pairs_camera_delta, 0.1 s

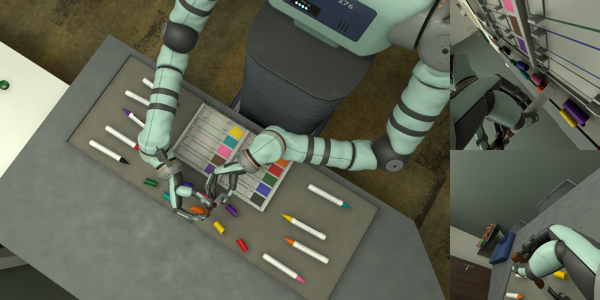R -45 141 903, 91 35 -20, -33 93 13, 11, tips 13 26 104, 17 50 105, 4 49 105. L -17 126 1000, -25 96 15, 94 28 -21, 10, tips 13 -26 105, 17 -49 106, 4 -49 105. Base. Camera 1893, 0 -19 -98

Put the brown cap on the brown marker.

R: position x=+4 y=+0 z=+15 rotation rx=-0.3 ry=-0.4 rz=+0.1 grip=-11 thumb thumb_x=+1 thumb_y=+11 thumb_z=-4 index index_x=+0 index_y=-7 index_z=-2 middle middle_x=+0 middle_y=-5 middle_z=-2 | L: position x=+1 y=+0 z=+5 grip=-10 thumb thumb_x=+1 thumb_y=-14 thumb_z=-4 index index_x=+0 index_y=+10 index_z=-4 middle middle_x=+0 middle_y=+5 middle_z=-2 | base forward=+0 left=+0 turn_left=+0.0
